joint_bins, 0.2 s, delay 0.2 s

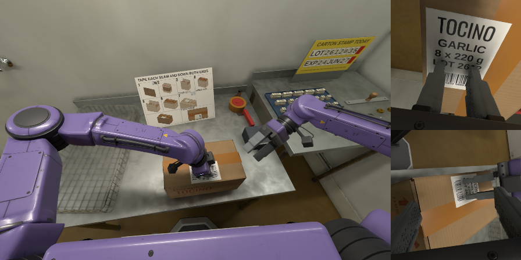R joints 134 78 34 116 -4 -92 32, 346 -221 267, -39 72 -57, -4 61 79, 94. L joints 94 22 76 122 -79 -68 34, 328 -67 182, 2 -34 -94, 100 6 0, 29. Torso joints 824. Base. Head -4 54. Camera 123 -4 731, 59 -4 -81, -7 -100 0

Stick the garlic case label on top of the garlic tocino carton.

127 127 128 128 128 129 127 254 126 126 125 126 123 132 127 79 128 128 128 128 128 128
